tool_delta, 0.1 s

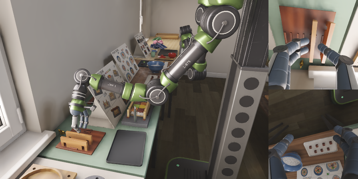R 406 416 1549, 0 100 0, -41 0 -91, 92, tips 0 -55 145, 12 54 147, -12 54 147. L -251 541 761, 0 100 0, -26 0 -97, 20, tips 0 19 146, 12 -18 147, -12 -18 146. Base. Camera 1428, 0 41 91, 100 0 0

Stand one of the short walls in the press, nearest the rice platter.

R500500500500500500501t500500500i500500500m500500500 L500500522500500500504t500502500i500498500m500498500 B500500500
